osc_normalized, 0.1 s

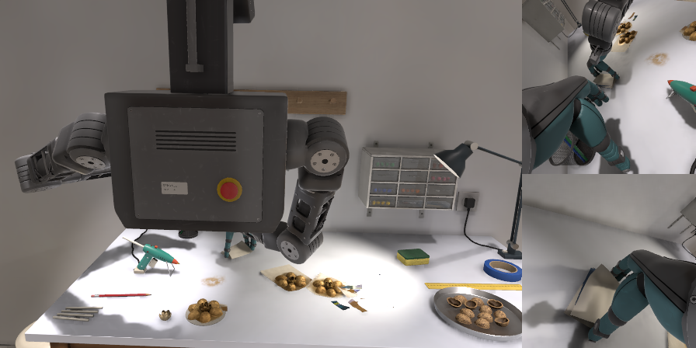R 507 -19 769, 2 -1 -100, 71 -70 2, 91, tips 15 -7 124, 21 97 126, 4 101 125, -12 93 122. L 503 240 890, -1 6 -100, -4 100 6, 96, tips 15 11 124, 21 -104 124, 4 -105 125, -13 -105 122. Base. Camera -762 -145 1395, 97 4 -25, 4 -100 2

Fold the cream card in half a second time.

[0.008, 0.004, 0.013, -0.002, -0.007, 0.002, -0.59, 0.000, 0.000, 0.000, 0.000, 0.000, 0.000, 0.000, 0.000, 0.000, 0.000, 0.000, 0.000, 0.000, 0.000, 0.000, 0.000, 0.000, 0.000, -1.00, 0.000, 0.000, 0.000, 0.000, 0.000, 0.000, 0.000, 0.000, 0.000, 0.000, 0.000, 0.000, 0.000, 0.000, 0.000]
